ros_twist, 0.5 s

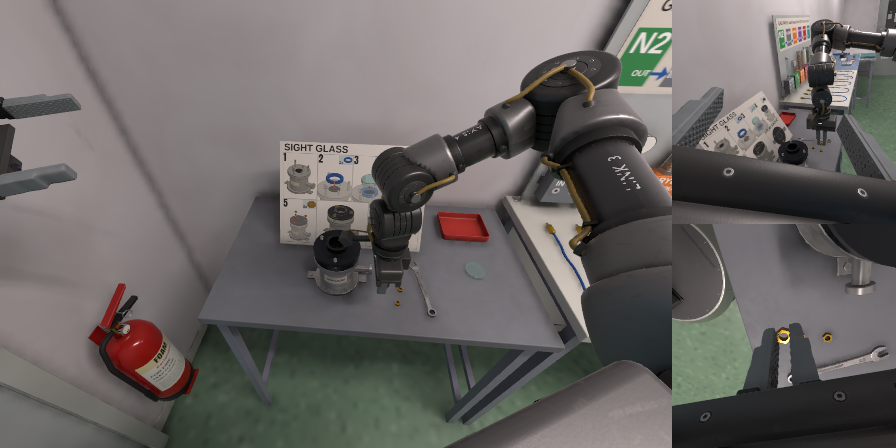R 442 -250 99, 1 0 -100, 93 -36 1, 12. L 554 180 476, 0 -100 4, -94 -1 -34, 110. Base. Camera 128 -28 634, 69 -25 -68, -34 -94 0

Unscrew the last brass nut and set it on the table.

right_twist: {linear: {x: -0.053, y: -0.030, z: -0.142}, angular: {x: 0.00, y: 0.01, z: -0.55}}
right_gripper: {position: 0.009}
left_twist: {linear: {x: 0.000, y: 0.000, z: 0.000}, angular: {x: 0.00, y: 0.00, z: 0.00}}
left_gripper: {position: 0.110}
cmd_vel: {linear: {x: 0.000, y: 0.000}, angular: {z: 0.000}}
